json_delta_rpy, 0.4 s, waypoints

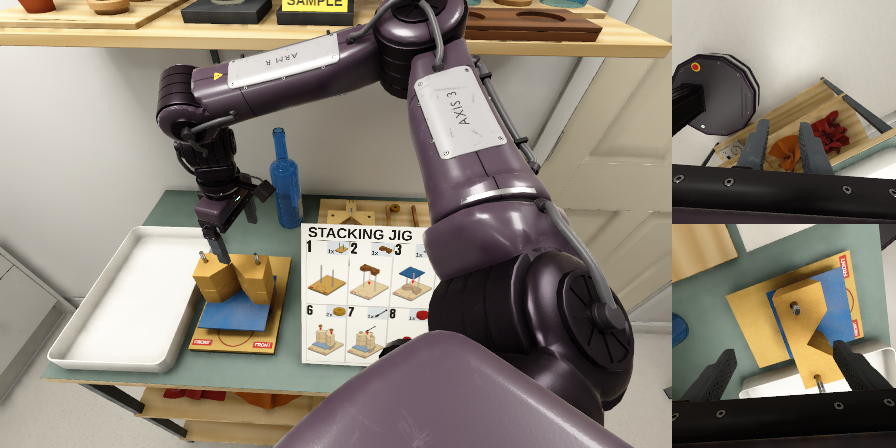R 518 -238 1056, 0 0 -100, -41 91 0, 100. L 409 251 1032, 0 -1 -100, 100 0 0, 30. Base. Head -49 46. Camera 109 -59 1512, 45 -53 -72, -75 -66 0

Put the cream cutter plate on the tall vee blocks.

{"right": {"position": {"x": -22.9, "y": -95.3, "z": -31.7}, "rotation": {"roll": -0.1, "pitch": -0.4, "yaw": -46.0}}, "left": {"position": {"x": 0.8, "y": -1.8, "z": 0.1}}, "base": {"forward": 0.0, "left": 0.1, "turn_left": 0.0}}
